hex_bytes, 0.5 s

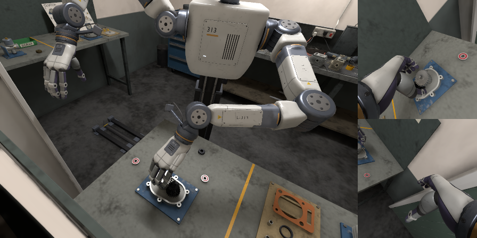R -347 337 524, 0 100 0, -18 0 -98, 96, tips 15 -12 123, 21 106 124, 4 106 125, -13 107 122, -28 104 102. L -11 504 309, 1 100 -2, 73 1 68, 67, tips 14 -6 124, 21 -88 126, 4 -89 126, -12 -86 122, -28 -89 109. Base. Camera 607, 4 66 75, 100 -7 0

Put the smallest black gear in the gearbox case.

800800800800800800000800800800800800800800800800800800800800800800855D887E380082C63752D8077E480080180D80080080D801800800800800800800800800800
